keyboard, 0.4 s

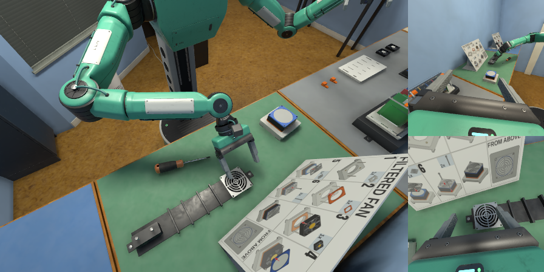R 101 546 253, 36 72 -59, -86 1 -51, 94. L 558 306 751, -43 18 -88, -85 23 47, 110. Base. Camera 630, -3 83 56, 100 4 0

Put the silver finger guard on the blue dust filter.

R> a15 f27 s19
